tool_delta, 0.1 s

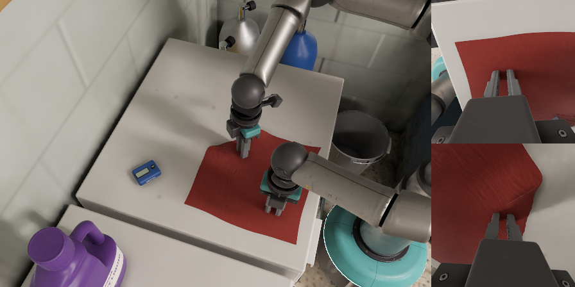R 63 820 506, 0 100 -1, -42 1 91, 13. L 131 820 344, -1 100 1, -95 -1 33, 13. Camera 1684, -1 84 54, 100 1 0

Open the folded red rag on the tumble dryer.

R500518503500500500500 L499500503500500500501
